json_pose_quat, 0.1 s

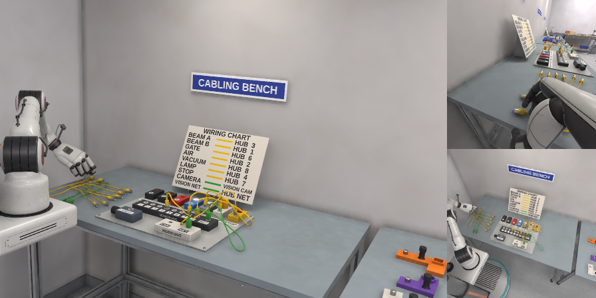R 692 402 31, 51 3 -86, 6 -100 0, 33, tips 22 27 168, 22 102 162, 9 61 106, -14 57 94, -31 56 85. Base. Camera -794 -1199 671, 85 47 -22, 50 -87 6
{"arm": {"position": [0.692, 0.402, 0.031], "rotation": [0.010, -0.964, -0.029, -0.263], "gripper": 0.033, "thumb": [0.022, 0.027, 0.168], "index": [0.022, 0.102, 0.162], "middle": [0.009, 0.061, 0.106], "ring": [-0.014, 0.057, 0.094], "little": [-0.031, 0.056, 0.085]}, "base": [0.000, 0.000, 0.000]}

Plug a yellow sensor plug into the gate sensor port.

{"arm": {"position": [0.691, 0.396, 0.037], "rotation": [0.010, -0.964, -0.033, -0.263], "gripper": 0.026, "thumb": [0.023, 0.030, 0.158], "index": [0.024, 0.092, 0.156], "little": [-0.030, 0.056, 0.085]}}
